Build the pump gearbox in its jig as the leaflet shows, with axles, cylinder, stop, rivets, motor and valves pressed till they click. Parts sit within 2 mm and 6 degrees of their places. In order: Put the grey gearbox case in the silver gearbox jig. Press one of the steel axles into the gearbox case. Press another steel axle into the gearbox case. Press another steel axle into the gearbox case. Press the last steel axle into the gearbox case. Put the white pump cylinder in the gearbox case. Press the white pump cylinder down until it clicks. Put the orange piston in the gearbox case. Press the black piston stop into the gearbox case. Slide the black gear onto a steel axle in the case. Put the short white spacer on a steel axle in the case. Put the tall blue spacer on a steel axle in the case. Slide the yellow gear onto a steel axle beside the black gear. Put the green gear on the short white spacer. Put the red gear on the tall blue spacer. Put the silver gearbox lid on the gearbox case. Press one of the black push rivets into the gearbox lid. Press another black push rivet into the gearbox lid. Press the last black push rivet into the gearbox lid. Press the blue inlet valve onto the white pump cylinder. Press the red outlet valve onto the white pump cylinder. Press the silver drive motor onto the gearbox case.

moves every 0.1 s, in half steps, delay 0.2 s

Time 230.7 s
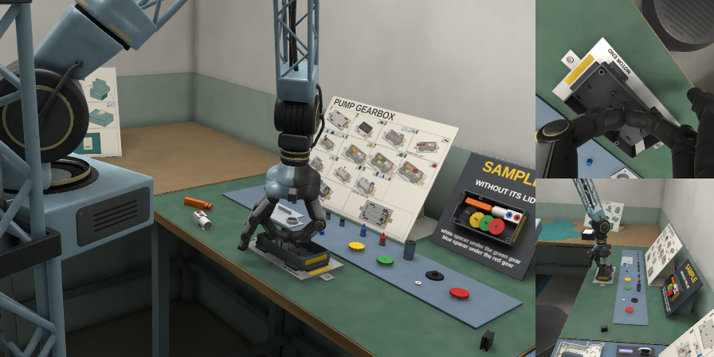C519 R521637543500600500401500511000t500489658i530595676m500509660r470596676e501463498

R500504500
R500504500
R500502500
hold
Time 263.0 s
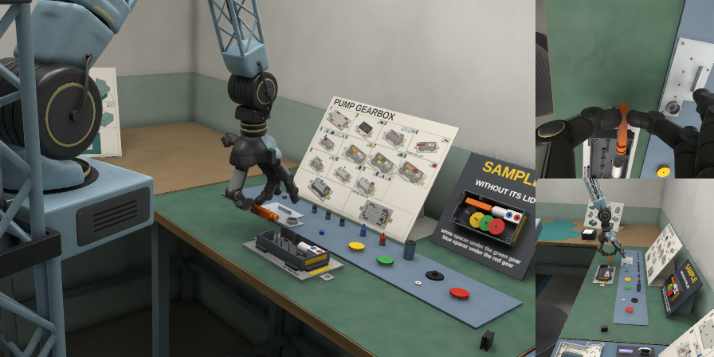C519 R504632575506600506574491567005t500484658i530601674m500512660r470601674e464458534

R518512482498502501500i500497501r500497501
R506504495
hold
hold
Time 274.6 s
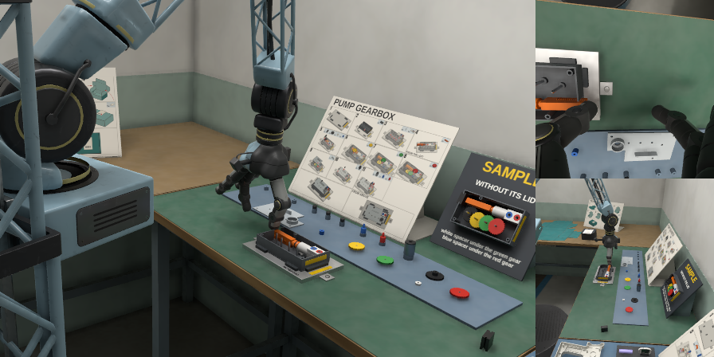C519 R505635576493599508437490577078t500448676i530623659m500550678r470625657e494465516

R507500492
R507498492
R507500492
R509500491
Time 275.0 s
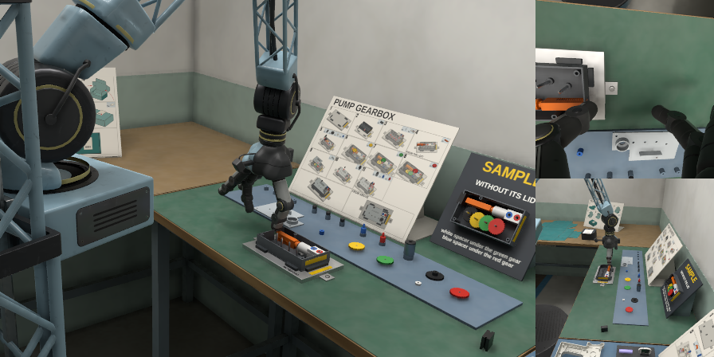C519 R506635574493599508438490578077t500449676i530623659m500550678r470625657e495465514

R507500492t500498500
hold
Rt500497500
hold
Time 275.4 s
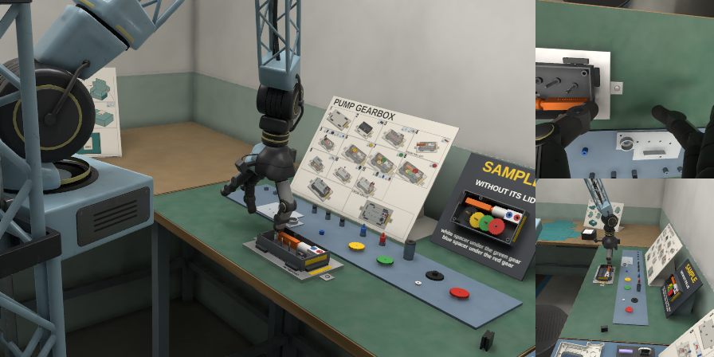C519 R508635573493599508438490578076t500450676i530623659m500550678r470625657e495465513

hold
R498498501t500503499i500502498m500497500
R499496503t500507494m500493495
R499488503t500511488m500490489
R504480498t500512484m500489485
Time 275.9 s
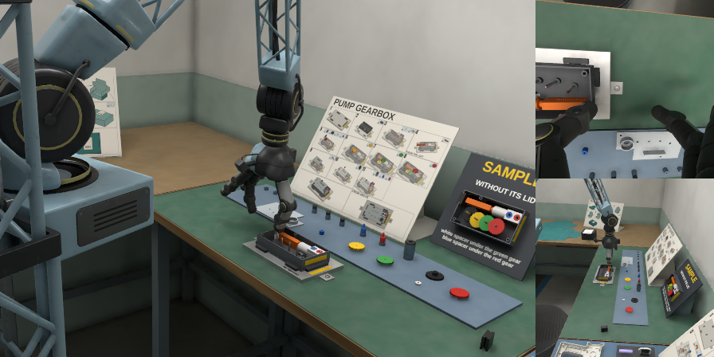C519 R508635573494599508438490578075t500449675i530622659m500548678r470625657e495465513

R517478480500498500500t500511487m500490487
R536480460500496500500t500508492m500491493
R556484438499496498500t500505496m500490497
R570488425499494498500t500503499m500490499
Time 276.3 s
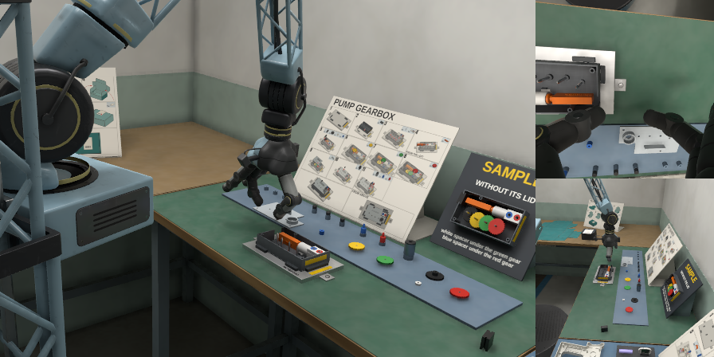C519 R510631570494600508437490577046t500464660i530622660m500534662r470625657e495463510

R574492420497492499500t500502500m500489499
R576494420497494499500t500504502m500495500
R574496420497494499500t500507501m500495500
R572498420497492499500t500508501m500497500
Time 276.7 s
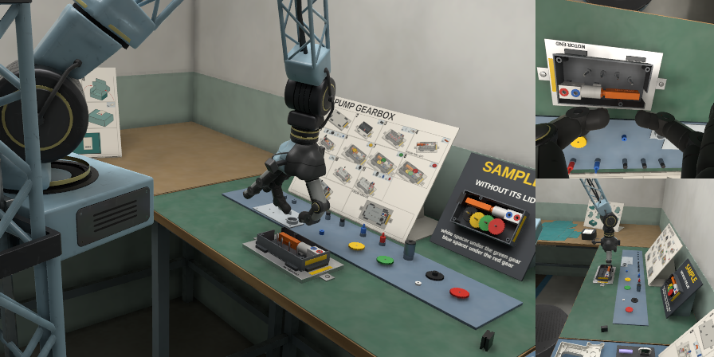C519 R525628554494600506433491574030t500469657i530622660m500522660r470625657e500461497

R572500420496492497500t500504500
R574500420498494496500t500504500
R572500421498494496500t500504500
R573500419497494499500t500504500
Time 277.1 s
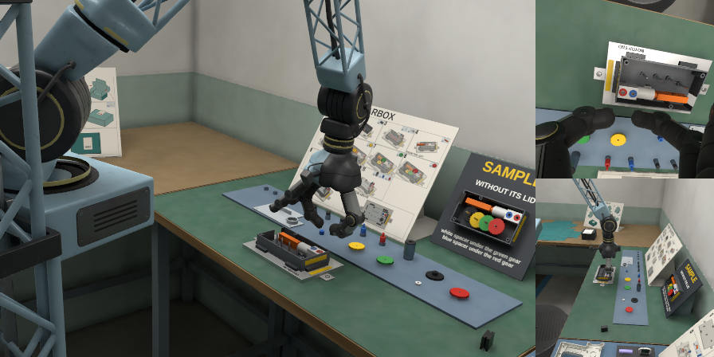C519 R541628537495600505429493570020t500475658i530622660m500519660r470625657e505462483

R574500420497494499500t500502498i500502498m500495498r500499501
R574502420498494496500t500501499i500503497m500499500r500500499
R572504421498492496500t500501499i500502498m500498499r500499500
R572504421496492497500t500501501i500504496m500502501r500501499
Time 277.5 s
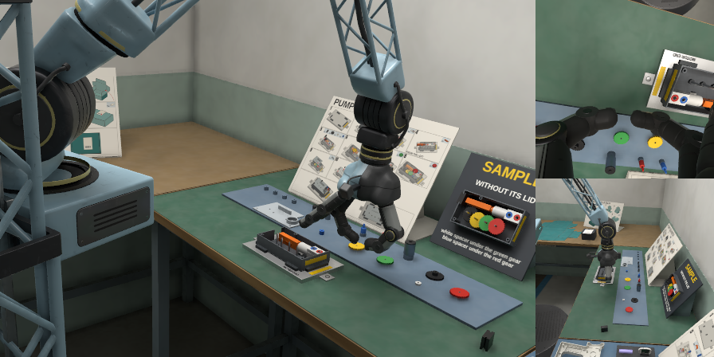C519 R557628520496600504426494566014t500479658i530622660m500516659r470624657e510465470

R572504421496494497500i500505496
R572506420498494496500r500503497
R573506419498494496500i500503497r500504496
R572508420498494496500r500504496
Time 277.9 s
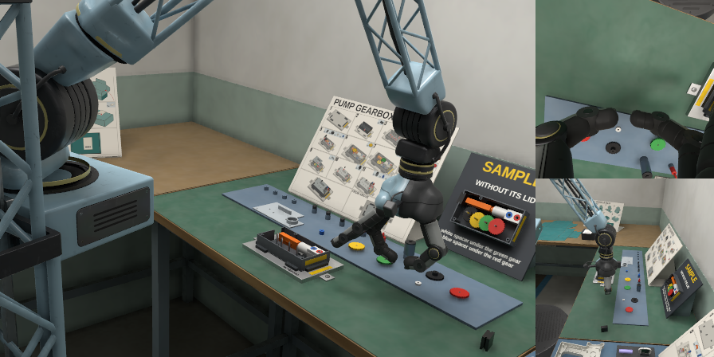C519 R574629500497600502421497562014t500480658i530624658m500517660r470622660e515471456

R573510423498494496500r500505496
R572512421496492497500
R572516421498492496500
R566522427499494498500r500501499
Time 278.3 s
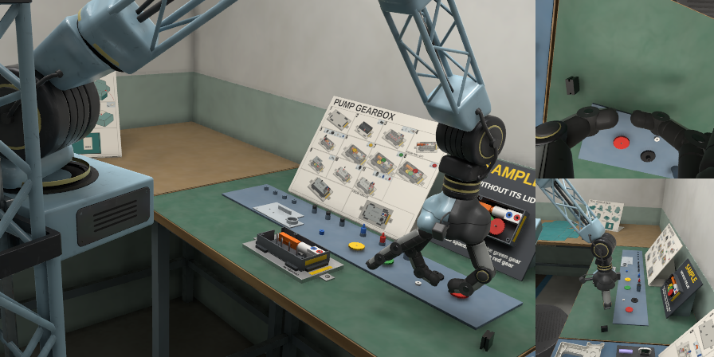C519 R588631485498600501419498558014t500480658i530625657m500518660r470623659e518476448

R552526443499496498500
R534528465498498496500
R514518484
R504506496
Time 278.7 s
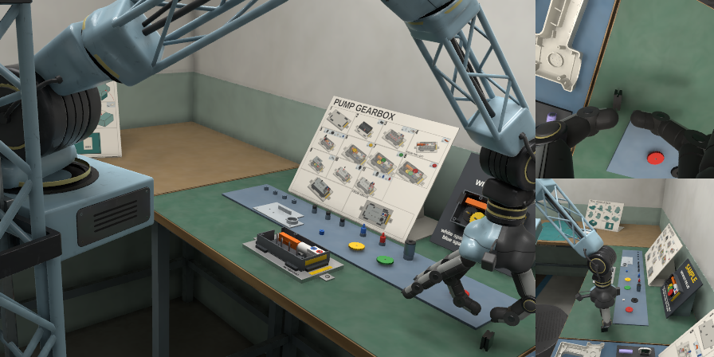C519 R601636471499600501416499554014t500480658i530625657m500518660r470625657e523486440

hold
hold
hold
R498508501500506500500
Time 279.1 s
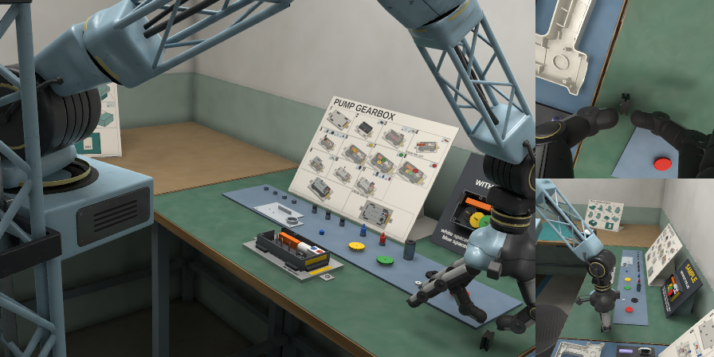C519 R603638470500600500416500554014t500480658i530625657m500518660r470625657e525488439

R499518503500514500500
R499526503500512500500
R501526502
R500516500
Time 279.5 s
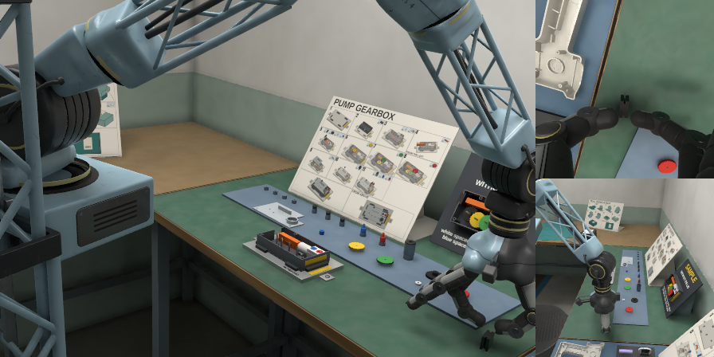C519 R602640470500600500420500560014t500480658i530625657m500518660r470625657e525489440

R498506501
R498500501
hold
hold
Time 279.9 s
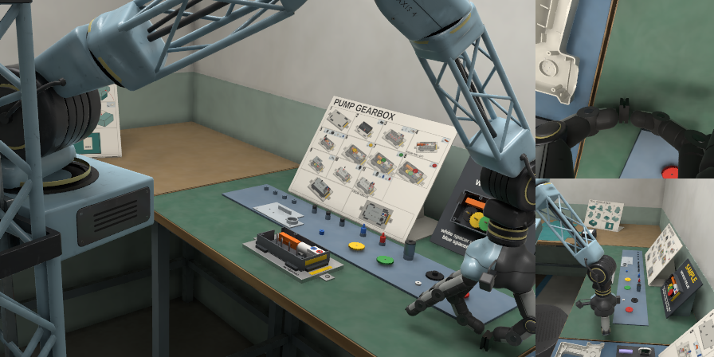C519 R602643470500600500420500560014t500480658i530625657m500518660r470625657e527491441

Rt500504499m500497500
Rt500505499m500495500
Rt500505500
Rt500504500m500495500
Rt500503500m500495500
